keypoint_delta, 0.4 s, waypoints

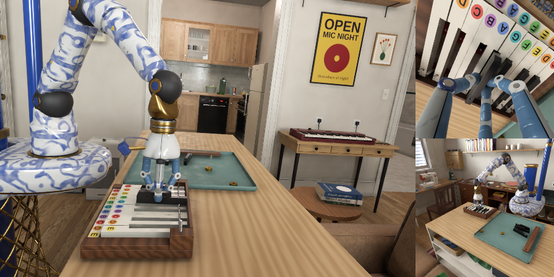R -94 278 608, -1 100 -3, -11 3 99, 9, tips 0 -16 147, 6 8 145, -8 8 144. Base. Camera 1209, 2 22 98, 100 -8 0

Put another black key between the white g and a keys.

R495513499507500511509499493t500507496i499495498m501497499 B500500500
